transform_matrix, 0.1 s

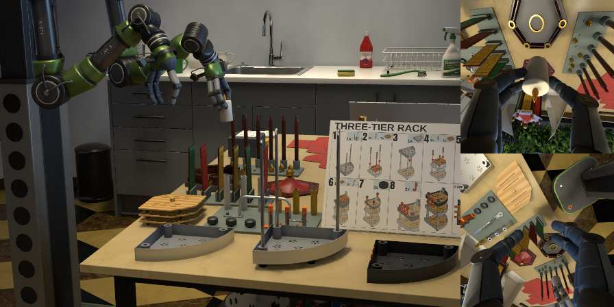R 424 -190 320, 0 0 -100, -89 45 0, 45, tips 0 -31 145, 12 31 147, -12 31 147. L 507 117 260, 32 -10 -94, 11 99 -7, 31, tips 0 24 145, 12 -24 146, -12 -24 146. Base. Camera 1209 -2120 639, -29 93 -22, 96 29 -2
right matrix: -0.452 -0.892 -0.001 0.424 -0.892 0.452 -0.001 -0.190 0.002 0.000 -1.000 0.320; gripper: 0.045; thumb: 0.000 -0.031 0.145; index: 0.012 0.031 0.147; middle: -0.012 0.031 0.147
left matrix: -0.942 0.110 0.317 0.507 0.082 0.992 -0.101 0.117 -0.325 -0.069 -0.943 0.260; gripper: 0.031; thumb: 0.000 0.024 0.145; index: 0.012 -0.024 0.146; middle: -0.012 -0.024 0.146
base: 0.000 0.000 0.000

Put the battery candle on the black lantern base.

right matrix: -0.452 -0.892 -0.001 0.424 -0.892 0.452 -0.002 -0.190 0.002 0.000 -1.000 0.320; thumb: 0.000 -0.032 0.145; index: 0.012 0.030 0.146; middle: -0.012 0.030 0.146
left matrix: -0.951 0.108 0.291 0.498 0.084 0.992 -0.094 0.111 -0.299 -0.065 -0.952 0.211; gripper: 0.017; thumb: 0.000 0.007 0.140; index: 0.012 -0.008 0.141; middle: -0.012 -0.010 0.142
